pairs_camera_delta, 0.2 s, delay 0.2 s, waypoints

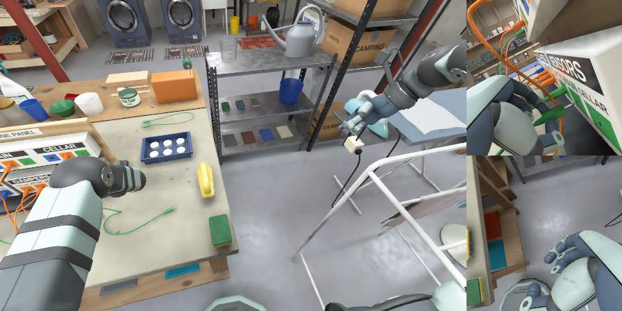R 269 -66 491, -76 61 23, 28 -1 96, 20, tips 14 17 91, 14 62 92, 5 37 62, -8 34 55. L -531 119 705, -49 26 83, 87 9 48, 4, tips 15 -27 91, 16 -47 92, 5 -38 54, -8 -36 47. Base. Head -8 49. Camera 677, 0 -66 -75

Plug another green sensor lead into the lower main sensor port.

R: position x=-1 y=+0 z=+0 rotation rx=+0.0 ry=+0.0 rz=+0.3 grip=+1 thumb thumb_x=+0 thumb_y=+0 thumb_z=+0 index index_x=+0 index_y=+0 index_z=+0 middle middle_x=+0 middle_y=+0 middle_z=-1 ring ring_x=+0 ring_y=+0 ring_z=+1 | L: position x=-2 y=-5 z=+4 grip=-3 thumb thumb_x=+1 thumb_y=-5 thumb_z=-1 index index_x=+0 index_y=+5 index_z=-2 middle middle_x=+0 middle_y=+0 middle_z=-1 ring ring_x=+0 ring_y=+1 ring_z=+0 | base forward=+0 left=+0 turn_left=+0.0
